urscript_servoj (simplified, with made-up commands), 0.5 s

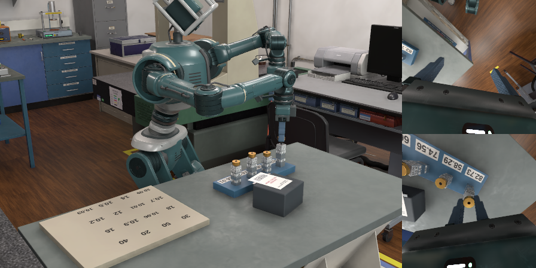R joints 86 32 -81 92 -93 97 -135, 489 -129 137, -1 0 -100, -25 97 0, 24. L joints 110 48 -95 118 -74 93 -110, 381 169 210, 0 0 -100, 0 100 0, 110. Torso joints 400. Base. Camera 879 -1665 678, -39 86 -32, 91 41 -1
right: servoj([1.5051, 0.5598, -1.4178, 1.6087, -1.6159, 1.6916, -2.3533])
right: rq_move(199)
left: servoj([1.9146, 0.8295, -1.6528, 2.0583, -1.2861, 1.6150, -1.9143])
left: rq_move(0)
set_torso([0.400])
set_base([0.000, 0.000, 0.0000])

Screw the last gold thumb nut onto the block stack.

right: servoj([1.4918, 0.5610, -1.4244, 1.6107, -1.6276, 1.6784, -2.3544])
right: rq_move(208)
set_base([0.000, 0.000, -0.0001])
